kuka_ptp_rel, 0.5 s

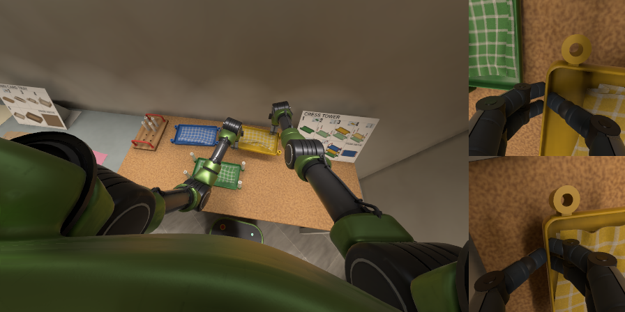R joints -13 50 26 -12 -45 -161, 737 -91 126, -15 -3 -99, -99 2 15, 0, tips 0 -7 145, 12 7 146, -12 7 147. L joints -12 13 86 -5 -68 -168, 578 116 127, -15 -3 -99, 99 -2 -15, 0, tips 0 7 144, 12 -7 146, -12 -7 146. Torso joints 806. Base. Camera 99 15 942, 45 10 -89, 22 -97 0

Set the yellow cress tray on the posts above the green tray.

R: PTP_REL {A1 0.03, A2 2.53, A3 -6.23, A4 -0.82, A5 3.61, A6 1.13}
R: SET_thumb({thumb_x 0.0, thumb_y -1.0, thumb_z 0.8})
L: PTP_REL {A1 0.01, A2 -0.04, A3 -0.94, A4 -0.03, A5 0.97, A6 0.07}
SET_torso({t1 11.0})
